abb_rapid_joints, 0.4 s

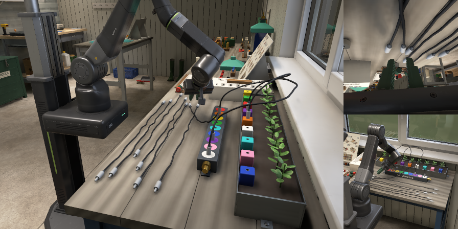R joints 3 46 81 41 79 47, 508 67 917, -26 66 -71, -93 -37 0, 19. Torso joints 453. Base. Camera 678 -957 1278, -24 89 -39, 97 25 -1
MoveAbsJ [3.5,46.3,80.6,40.7,79.4,47.1], vmax, fine, tool0;
g_MoveTo 19.0;
Set_torso [452.8];
Set_base [0.0,0.0,0.0];

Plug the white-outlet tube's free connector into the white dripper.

MoveAbsJ [1.2,45.9,86.6,45.4,71.1,47.9], vmax, fine, tool0;
g_MoveTo 16.0;
